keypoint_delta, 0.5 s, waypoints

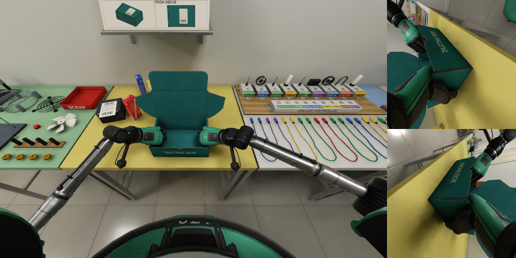R 60 517 365, 0 80 60, -100 -1 2, 9, tips 15 33 125, 21 56 124, 4 58 124, -13 57 122, -27 58 109. L -175 521 370, -11 79 60, -99 -14 0, 8, tips 15 -35 124, 21 -58 125, 4 -58 125, -12 -58 122, -27 -60 109. Base. Head 0 48. Camera 1393, 0 77 64, 100 0 0

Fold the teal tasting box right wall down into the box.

R499515498493499502511499502t502502499i500500500m500501500r501502501l500502500 L500505500506500501491498501t501494499i501501500m500500500r500500500l500500500 B500500500
